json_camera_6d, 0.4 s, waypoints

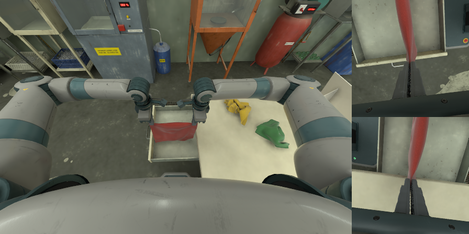R 101 31 649, 0 50 87, -3 -87 50, 4. L -134 30 649, 0 50 87, 3 87 -50, 3. Base. Head 0 58. Camera 1558, 0 -53 -85
{"right": {"position": [0.101, 0.031, 0.649], "rotation": [-1.000, 0.024, -0.017, -0.029, -0.868, 0.496], "gripper": 0.004}, "left": {"position": [-0.134, 0.030, 0.649], "rotation": [1.000, -0.023, 0.018, 0.029, 0.867, -0.497], "gripper": 0.003}, "base": [0.000, 0.000, 0.000], "head": [-0.002, 1.011]}

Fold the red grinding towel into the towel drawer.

{"right": {"position": [0.101, 0.043, 0.649], "rotation": [-1.000, 0.024, -0.016, -0.029, -0.880, 0.473], "gripper": 0.000}, "left": {"position": [-0.133, 0.042, 0.650], "rotation": [1.000, -0.023, 0.017, 0.029, 0.880, -0.475], "gripper": 0.001}, "base": [0.000, 0.000, 0.000], "head": [-0.002, 1.011]}
